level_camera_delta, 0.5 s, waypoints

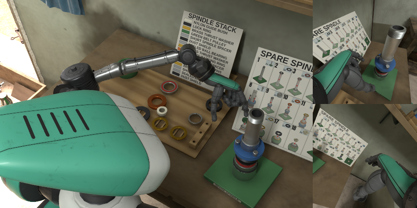R 430 645 445, 1 100 2, 59 -2 81, 96, tips 15 -12 123, 21 106 124, 4 106 125, -13 107 122, -28 104 102. L 179 859 721, 9 82 -57, -99 2 -13, 56, tips 15 2 125, 15 -95 126, 6 -43 74, -10 -40 66, -21 -39 60. Base. Camera 1050, -4 74 67, 100 5 0

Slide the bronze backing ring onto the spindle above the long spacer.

R500500500 L373550645512488502501t500500500i500500500m500500500r500500499l500500500 B500500500
